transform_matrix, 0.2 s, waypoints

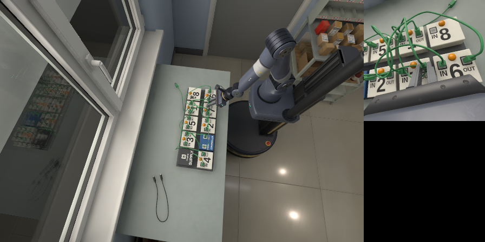R 455 120 849, 62 5 -78, 6 -100 -1, 15. Base. Camera 565 715 1935, 5 -38 -93, -99 -13 -1
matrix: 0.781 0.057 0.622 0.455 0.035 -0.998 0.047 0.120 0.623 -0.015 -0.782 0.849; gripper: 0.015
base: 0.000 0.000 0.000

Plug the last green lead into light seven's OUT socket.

matrix: 0.789 0.060 0.611 0.451 0.038 -0.998 0.049 0.120 0.613 -0.016 -0.790 0.847; gripper: 0.000
